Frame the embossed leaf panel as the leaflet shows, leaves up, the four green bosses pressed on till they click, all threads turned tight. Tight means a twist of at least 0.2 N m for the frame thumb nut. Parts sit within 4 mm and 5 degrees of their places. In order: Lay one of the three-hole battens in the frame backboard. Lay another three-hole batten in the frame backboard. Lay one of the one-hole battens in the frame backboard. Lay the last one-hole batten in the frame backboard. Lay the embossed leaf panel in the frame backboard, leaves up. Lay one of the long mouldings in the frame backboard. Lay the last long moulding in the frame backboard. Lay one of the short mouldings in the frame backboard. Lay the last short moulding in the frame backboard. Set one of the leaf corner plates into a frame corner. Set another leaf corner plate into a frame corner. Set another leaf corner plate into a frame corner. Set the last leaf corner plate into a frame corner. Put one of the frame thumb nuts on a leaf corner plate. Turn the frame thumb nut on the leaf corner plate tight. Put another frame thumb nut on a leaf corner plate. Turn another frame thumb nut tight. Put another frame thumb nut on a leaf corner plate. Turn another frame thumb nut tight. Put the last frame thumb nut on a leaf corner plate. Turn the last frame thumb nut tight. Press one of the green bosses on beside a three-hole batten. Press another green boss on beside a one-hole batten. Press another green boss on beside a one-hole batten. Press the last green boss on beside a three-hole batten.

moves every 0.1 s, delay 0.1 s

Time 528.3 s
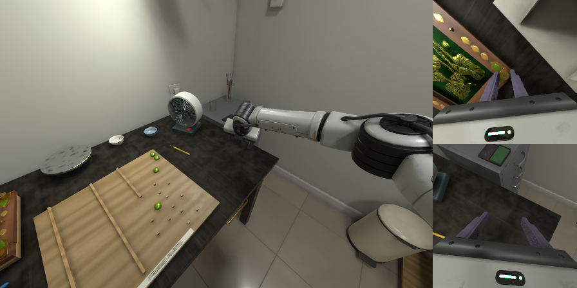C540 R526612385507585552593514466096e569537294 L292620216500600500521500402033e367546207

L500500500500449500500
L500500500500449500500
L500500500500450500500
L500500500500450500500
L500500500500449500500
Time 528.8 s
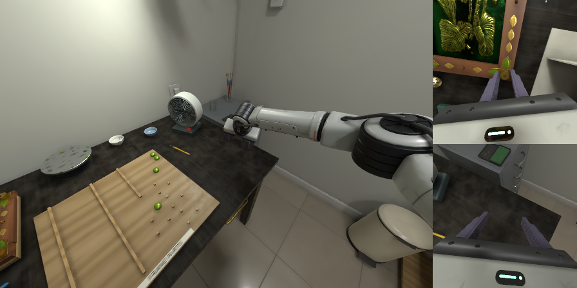C540 R526612385507585552593514466096e569537294 L292620216500600500593500463033e367547207

L500500500500449500500
L500500500500449500500
L500500500500449500500
L500500500500449500500e500498500
L500500500500461500468
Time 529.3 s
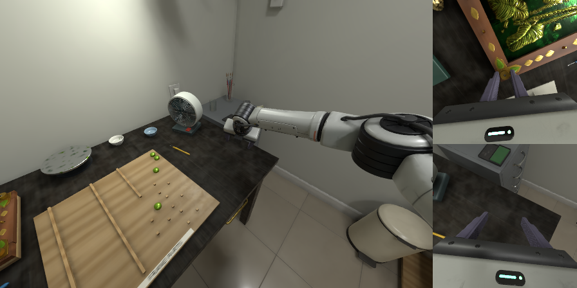C540 R526612385507585552593514466096e569537294 L292620216500600500576500565033e367547208

L500500500500482500500
hold
hold
hold
hold
L500500500500512501500
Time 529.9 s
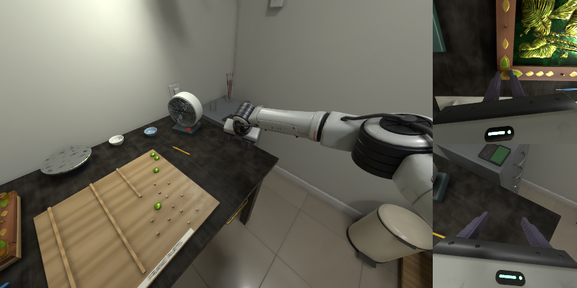C540 R526612385507585552593514466096e569537294 L292620216501600500557500582024e367547208

L500500500500533501500
L500500500500547500500
L500500500500550500500
L500500500500551500500
L500500500500551500500
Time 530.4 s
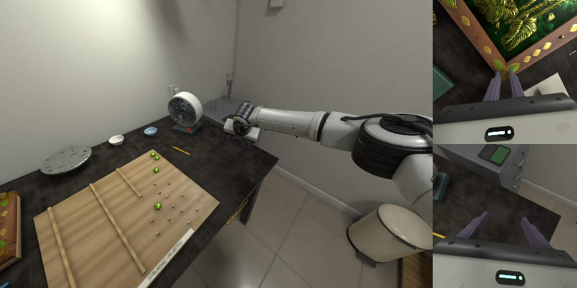C540 R526612385507585552593514466096e569537294 L292620216500600500597500524024e367547207

L500500500500551500500
L500500500500551500500
L500500500500552500500
L501500500500552500500
L501500500500551500500
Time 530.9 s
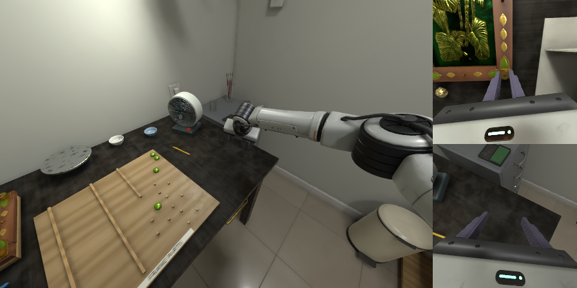C540 R526612385507585552593514466096e569537294 L292620216500600500573500432024e367547207

L501500500500551500500e499497499
L501500500500551500500
L501500500500551500500
L501500500500551500500
L501500500500551500500
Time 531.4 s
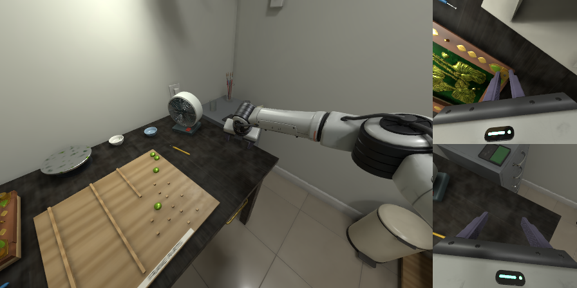C540 R526612385507585552593514466096e569537294 L292620216500600500474500403024e367546207

L501500499500551500500
L501500499500551500500
L501500499500551500500
L501500499500552500500
L501500499500552500500
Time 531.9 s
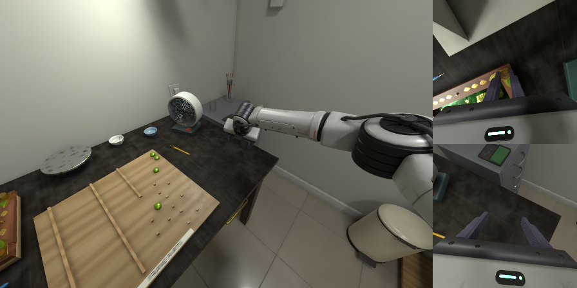C540 R526612385507585552593514466096e569537294 L292620216500600500405500469024e367547207

L500500499500551500500
L500500499500551500500e500496500
L500500499500551500500
L500500499500552500500
L500500499500553500500
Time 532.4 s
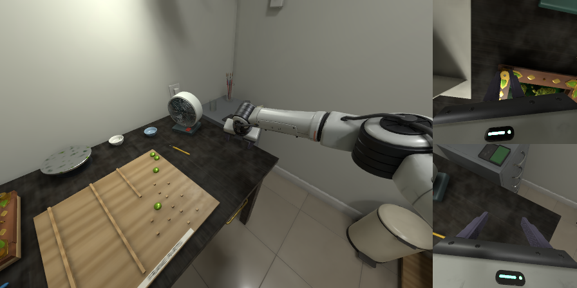C540 R526612385507585552593514466096e569537294 L292620216500600500415500553024e366546207

L500500500500541500500
L501500500500520500500
L500500500500506501500
hold
hold
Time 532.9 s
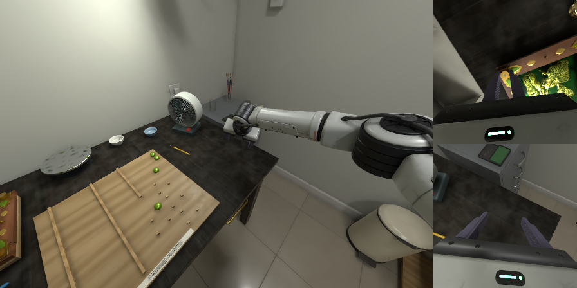C540 R526612385507585552593514466096e569537294 L292620216500600500448500586025e367546207

L500500500500500500510
L500500500500500500509
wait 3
L500500500
hold
hold
L504488505500500500505
L509478511
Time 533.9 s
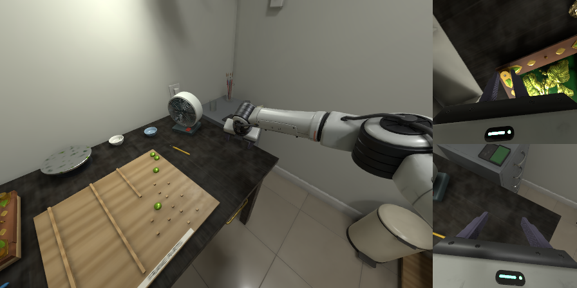C540 R526612385507585552593514466096e569537294 L292620216500600500448500586034e367546207

L520482523500497500500
L530491536500494500500
L536497543500492500500
L540500547501491499500
L542501549501490499500
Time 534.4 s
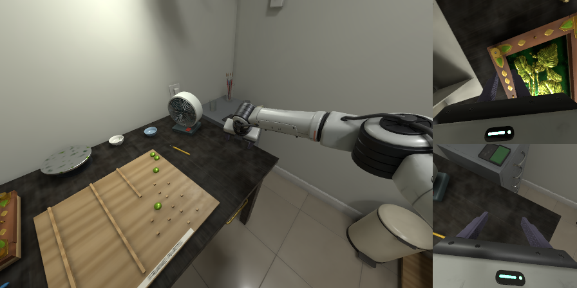C540 R526612385507585552593514466096e569537294 L305612231499600499442500582039e372543196

L542501550501489499500
L542501550501488498500
L542501550501488498500
L542501550501488499500
L541500550500488499500
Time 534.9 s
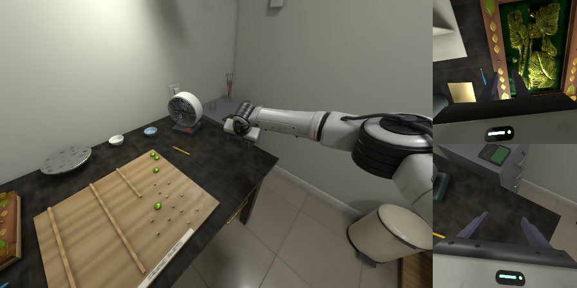C540 R526612385507585552593514466096e569537294 L330613261499600500425500566039e370543198

L541500549500487499500
L541501549501487499500e488501530
L541501549501486499500e488502535
L541500549501486499500e489500538
L541500549500486499500
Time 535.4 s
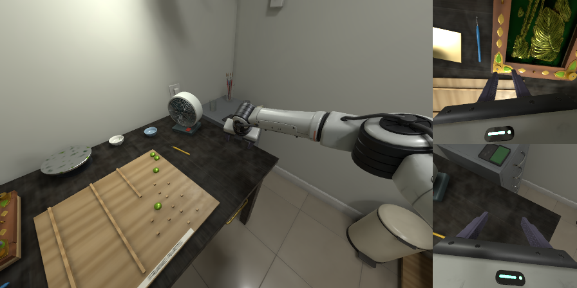C540 R526612385507585552593514466096e569536294 L353613288500600499411500545039e364543216

L541500549500486500500
L541501548501487500500
L541500548501487499500
L541500549501486499500
L541500549500487500500
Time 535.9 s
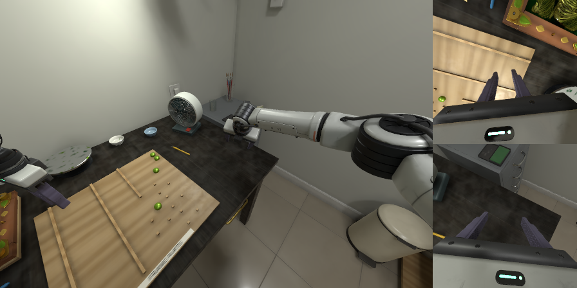C540 R526612385507585552593514466096e569537294 L376613315500600500402500520039e362538245

L541500548500487500500
L541500548501487500500
L541500548501488500500e524493552
L540500549501489500500
L540499550501490500500
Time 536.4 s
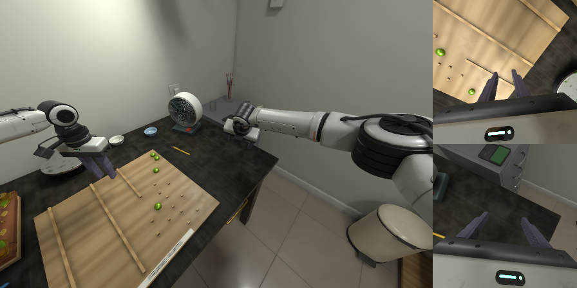C540 R526612385507585552593514466096e569537294 L397613339500600499400500498039e371536271

L541500549501490500500
L540501547501491500500
L538500546501492500500e547502540
L533500539501494500500e544501531
L525500531502497500500e537503524
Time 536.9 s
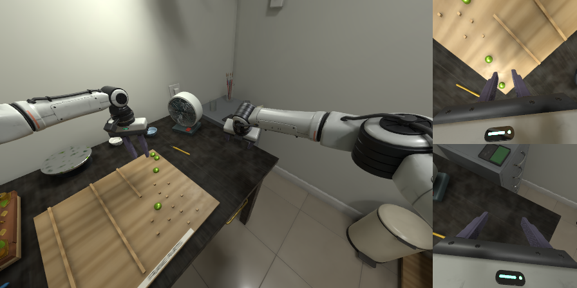C540 R526612385507585552593514466096e569537294 L419613366500600499402500479039e394536297

L514501518501499500500e523502512
hold
L499500501501500500500
hold
hold
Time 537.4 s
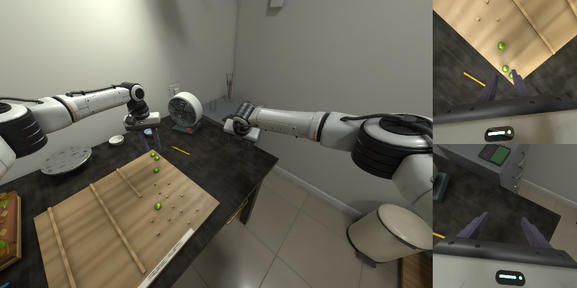C540 R526612385507585552593514466096e569537294 L427614375500600500403500476039e405536304

hold
L499512500
L498524500
L499527501
L499524501
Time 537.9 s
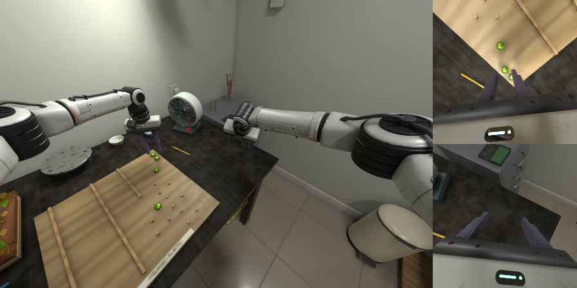C540 R526612385507585552593514466096e569537294 L426619375500600500403500476039e406539304

L500520500
L500515500
L501508501
hold
hold
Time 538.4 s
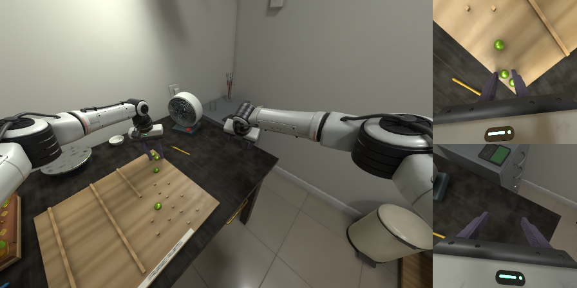C540 R526612385507585552593514466096e569537294 L426628375500600500403500476039e408544305

L499500499500500500461
hold
hold
hold
hold
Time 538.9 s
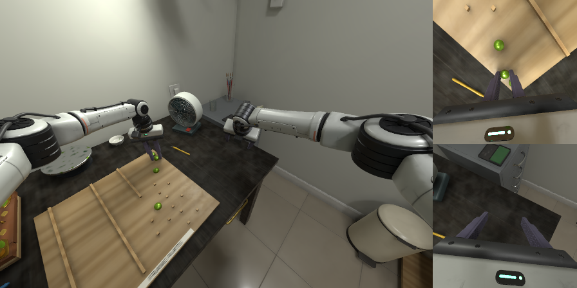C540 R526612385507585552593514466096e569537294 L426628375500600500403500476025e407544304

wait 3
L500492500
L500483500
L498472499
L492465495
L475472483
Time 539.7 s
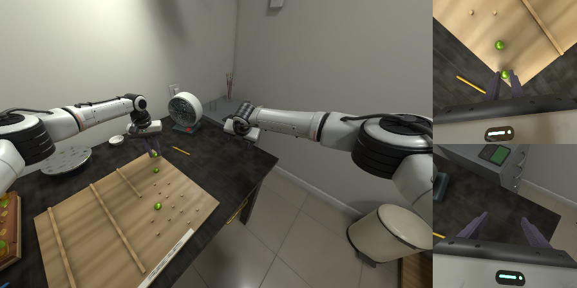C540 R526612385507585552593514466096e569537294 L425619375500600500403500476025e403539303

L459484470e457486472
L451494464499501499500e454489465
L450498463499502499500
L450501463499502500500
L449501463
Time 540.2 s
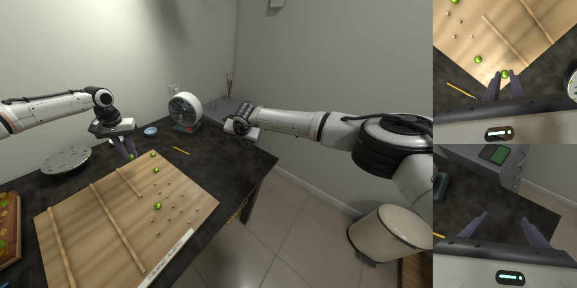C540 R526612385507585552593514466096e569536294 L402612358500600501402500478025e379534283

L449501463499502500500
L449500464
L449501464499502500500
L449501463
L449501463500501501500
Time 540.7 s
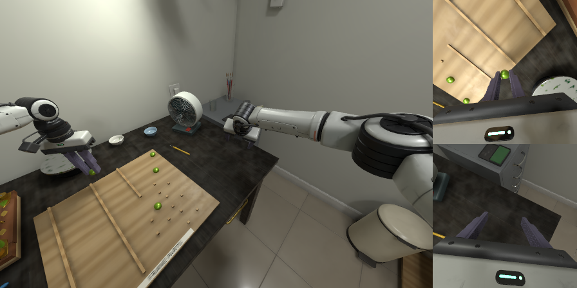C540 R526612385507585552593514466096e569537294 L373613337501600500402501482025e366537261

L449500463500502501500
L449500464
L449501464499501500500
L451501464
L453500467500501501500
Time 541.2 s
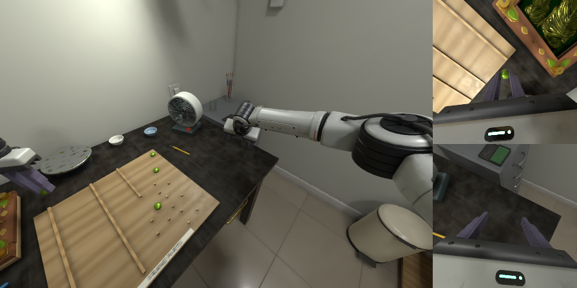C540 R526612385507585552593514466096e569537294 L347613319501600500401501484025e362538246

L461500472
L471501479e500504490
L484500489
hold
L500500500
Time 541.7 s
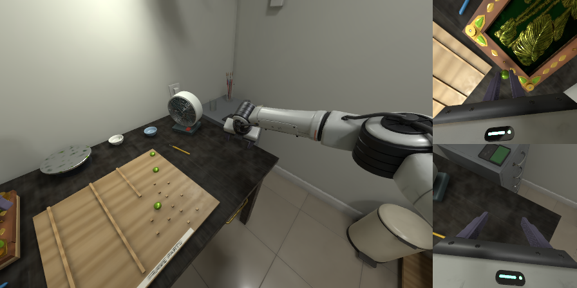C540 R526611385507585552593514466096e569536294 L329612305500600500401500485025e362539238

hold
hold
hold
L501499490
L503500481
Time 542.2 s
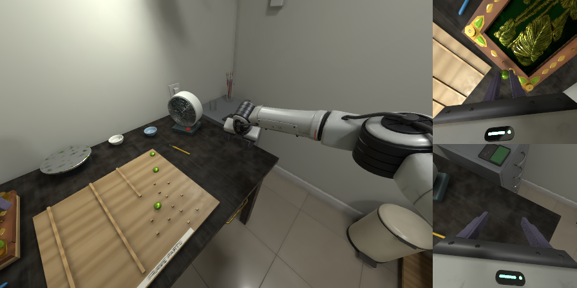C540 R526611385507585552593514466096e569536294 L329612305500600500401500485025e361539238

L503506482
L502511489
L500511496
L500508498
L500506500
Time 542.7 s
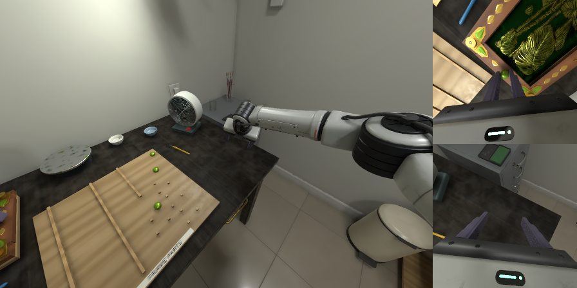C540 R526611385507585552593514466096e569536294 L330617298500600500401500485025e361539231

L500506500
L500505500
L500503500
L500502500
hold
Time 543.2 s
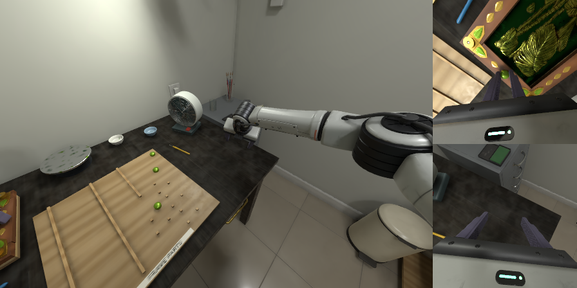C540 R526611385507585552593514466096e569536294 L330619298500600500401500485025e361539231

hold
hold
L500503500
L500507500
L500509500
L500512500
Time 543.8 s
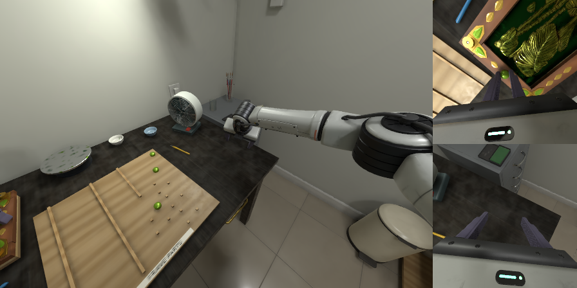C540 R526611385506585552593514466096e569536295 L329620299499600500401499485025e361539232

hold
hold
hold
L500504499e501504499
L500499499
L500497500
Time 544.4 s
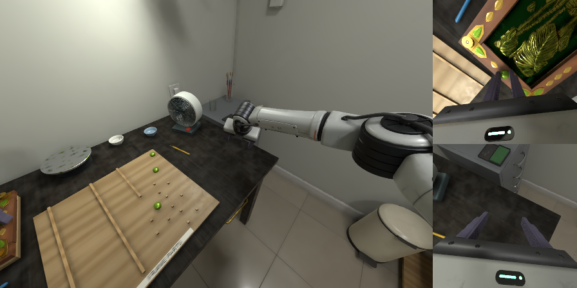C540 R526612385507585552593514466096e569536294 L329620298499600500401499485025e361540231

hold
hold
L500497500500501500510
hold
hold
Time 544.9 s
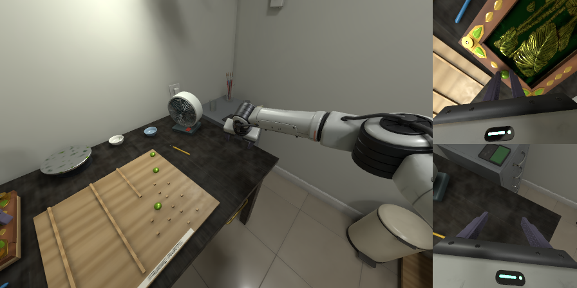C540 R526612385507585552593514466096e569537294 L330621298500600500401500486025e362541231

hold
hold
hold
hold
hold
L505489502500500500504
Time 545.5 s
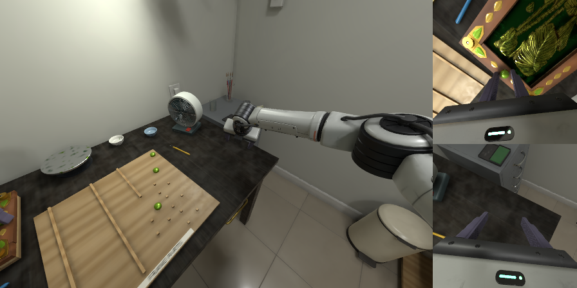C540 R526612385507585552593514466096e569537294 L330620298500600500401500486035e361541231

L512479507
L527482515500499500500
L542490524
L549497528
L552500529500499499500
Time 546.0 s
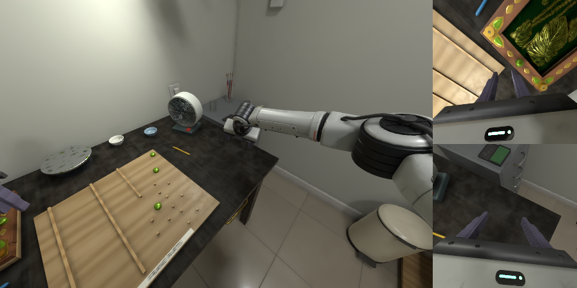C540 R526612385507585552593514466096e569537294 L344612307499600500401499485039e361540232

L553501530500498499500
L553500530500498499500
L553500530500498499500
L553501531
L553501531500499500500
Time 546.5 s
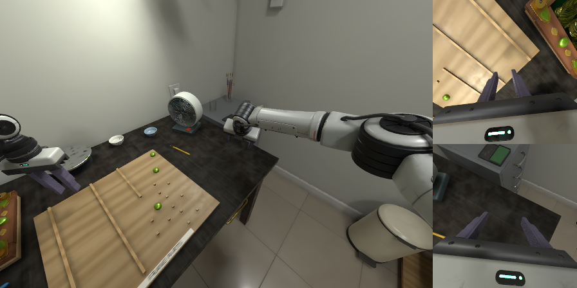C540 R526612385507585552593514466096e569537294 L377613325500600500402500481039e363538251

L553500530500498500500
L553500530500498499500
L552501530501498499500
L552501530
L552500530500499500500
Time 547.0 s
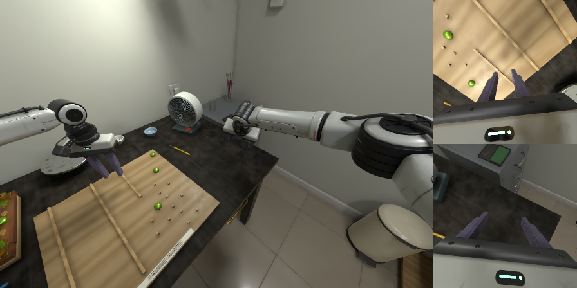C540 R526612385507585552593514466096e569537294 L406613342500600500402500478039e373537275

L552500529500499500500
L549501527501499499500
Re500500501 L540500523501499499500e529486529
L530500517e524485522
L516499510
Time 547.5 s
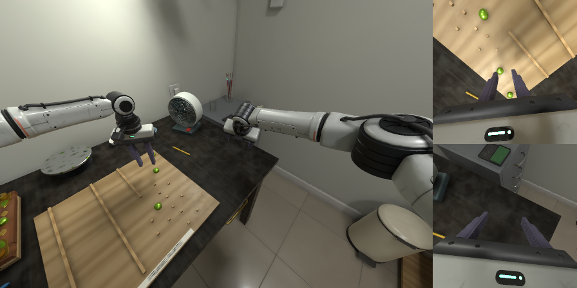C540 R526612385507585552593514466096e569537294 L429614355500600500403500476039e387536291

hold
hold
hold
hold
L500512500
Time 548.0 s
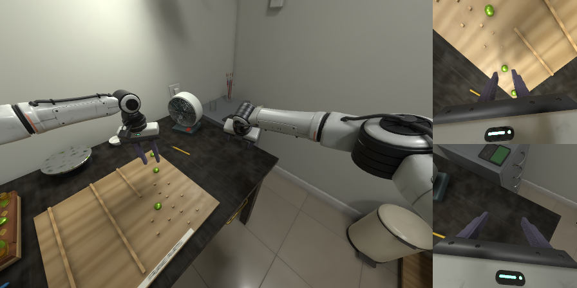C540 R526612385507585552593514466096e569537294 L431613356500600500403500476039e390534294

L500523501
L500526501
L500524500
L500520500
L500515500
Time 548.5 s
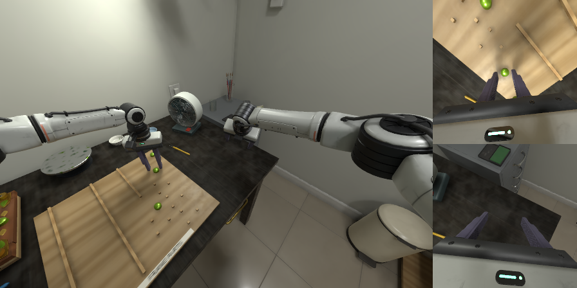C540 R526612385507585552593514466096e569537294 L431626356500600500403500476039e392540295

L500508500
hold
hold
L500499500500500500461
hold
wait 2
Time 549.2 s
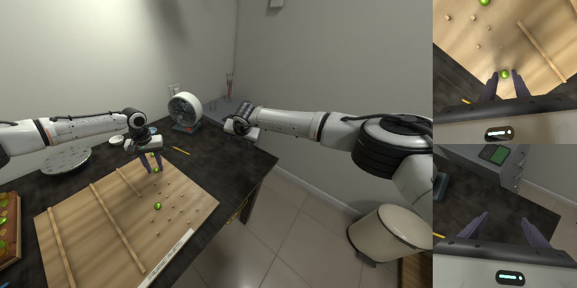C540 R526612385507585552593514466096e569537294 L431628356500600500403500476039e392541295

hold
hold
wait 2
L500492500
L500482500
Re500500501 L496470497e494485495
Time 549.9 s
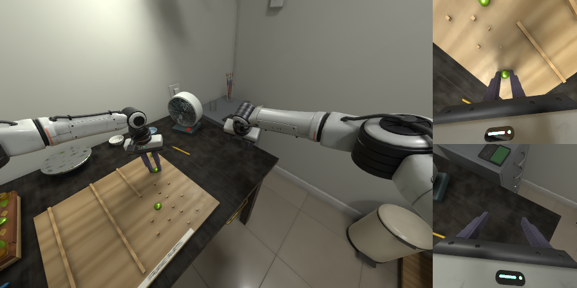C540 R526612385507585552593514466096e569537294 L431625356500600500403500476025e391539295

L490465491e488483490
L476473477e475488477
L461487464499501500500
L454495458
L453499456499501500500
